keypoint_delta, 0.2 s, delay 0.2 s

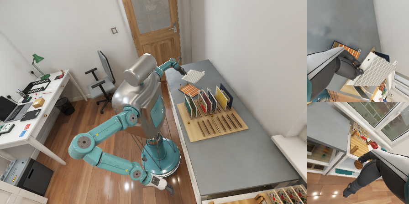R -136 913 266, 0 100 0, 93 0 -38, 96, tips 15 -12 123, 21 106 124, 4 106 125. L 164 897 1288, 36 -9 -93, -41 -91 -7, 0, tips 16 -40 123, 21 -51 125, 2 -50 124. Base. Camera 1076, -14 68 72, 98 20 0

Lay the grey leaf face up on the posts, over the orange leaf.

R500500500 L476546522498524496485527495t504464479i497527484m503510494 B500500500
